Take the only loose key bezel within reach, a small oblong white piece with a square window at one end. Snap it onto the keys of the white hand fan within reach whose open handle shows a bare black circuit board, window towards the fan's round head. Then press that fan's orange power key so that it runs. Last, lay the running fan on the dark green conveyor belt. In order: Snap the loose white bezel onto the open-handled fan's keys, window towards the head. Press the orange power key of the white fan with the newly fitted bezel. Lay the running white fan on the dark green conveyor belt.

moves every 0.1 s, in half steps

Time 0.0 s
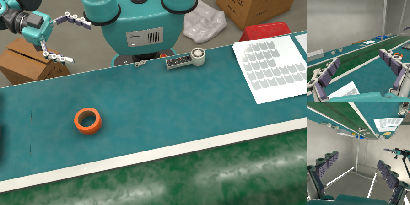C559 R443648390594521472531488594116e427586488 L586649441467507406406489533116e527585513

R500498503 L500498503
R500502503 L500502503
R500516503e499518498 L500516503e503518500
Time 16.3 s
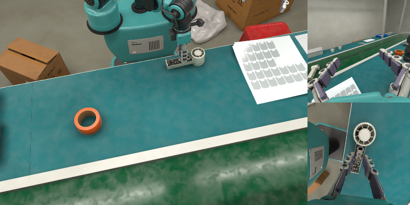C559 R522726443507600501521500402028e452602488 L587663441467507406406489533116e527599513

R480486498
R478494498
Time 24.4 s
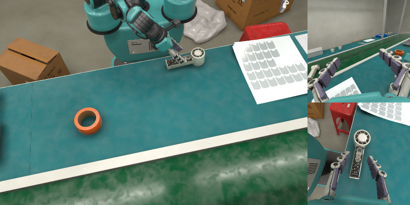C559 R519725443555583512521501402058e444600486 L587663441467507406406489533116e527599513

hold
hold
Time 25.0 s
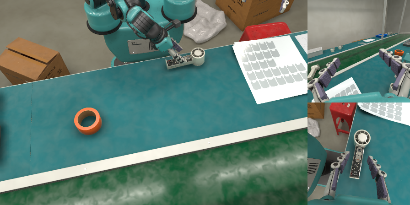C559 R519725443555583512521501402058e444600486 L587663441467507406406489533116e527599513

hold
hold
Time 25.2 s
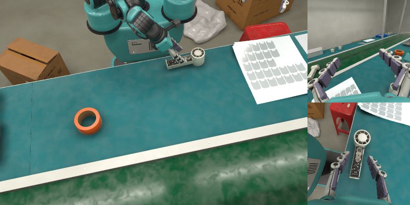C559 R519725443555583512521501402058e444600486 L587663441467507406406489533116e527599513

hold
hold
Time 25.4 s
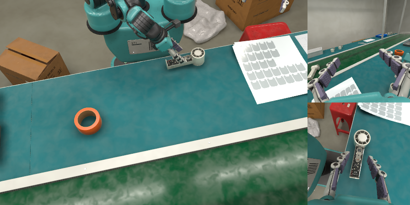C559 R519725443555583512521501402058e444600486 L587663441467507406406489533116e527599513

hold
hold
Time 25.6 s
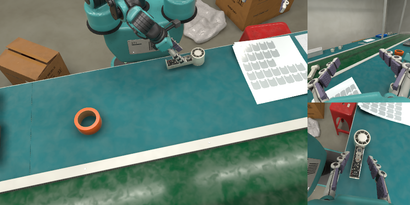C559 R519725443555583512521501402058e444600486 L587663441467507406406489533116e527599513

hold
hold
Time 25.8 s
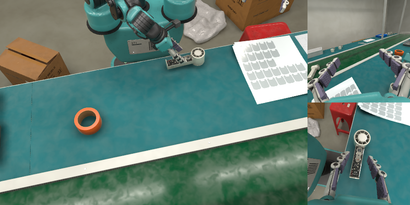C559 R519725443555583512521501402058e444600486 L587663441467507406406489533116e527599513

hold
hold
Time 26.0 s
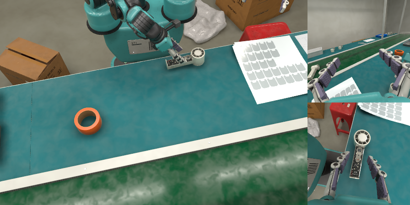C559 R519725443555583512521501402058e444600486 L587663441467507406406489533116e527599513

hold
hold
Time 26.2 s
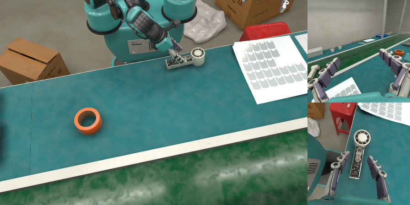C559 R519725443555583512521501402058e444600486 L587663441467507406406489533116e527599513

hold
hold
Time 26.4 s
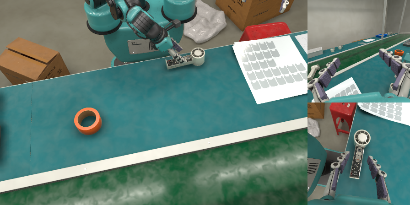C559 R519725443555583512521501402058e444600486 L587663441467507406406489533116e527599513

hold
hold
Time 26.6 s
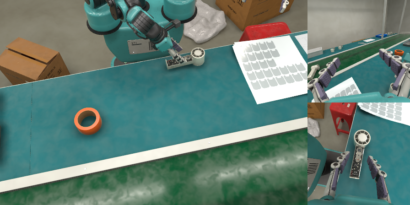C559 R519725443555583512521501402058e444600486 L587663441467507406406489533116e527599513

hold
hold
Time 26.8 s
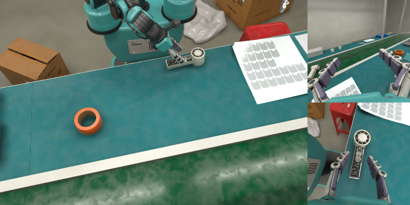C559 R519725443555583512521501402058e444600486 L587663441467507406406489533116e527599513

hold
hold
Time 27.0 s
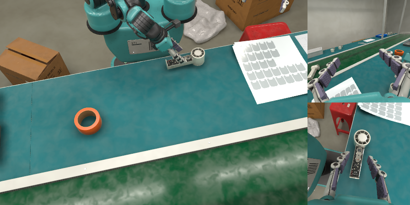C559 R519725443555583512521501402058e444600486 L587663441467507406406489533116e527599513

hold
R505512503
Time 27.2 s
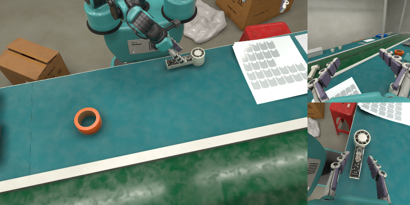C559 R519725443555583512521501402058e444600486 L587663441467507406406489533116e527599513

R514526504
R523542507
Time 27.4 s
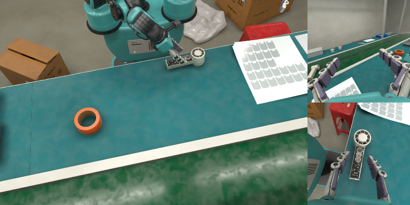C559 R520727443555583512521501402058e446601484 L587663441467507406406489533116e527599513

R526546507
R521538507498500501500
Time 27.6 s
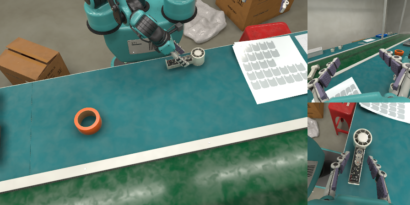C559 R523731443555583512521501402058e450603480 L587663441467507406406489533116e527599513

R512524506
R505510503
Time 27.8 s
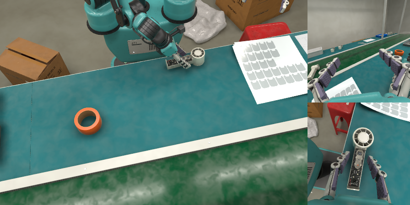C559 R524734444555583512521500402058e454604477 L587663441467507406406489533116e527599513

hold
hold
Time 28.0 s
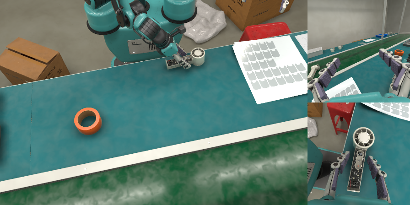C559 R525734444554583511521500402058e454604477 L587663441467507406406489533116e527599513

R498498501500500500469
hold
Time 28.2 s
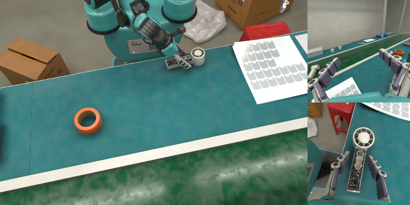C559 R525734444554583512521500402058e454604477 L587663441467507406406489533116e527599513

hold
hold
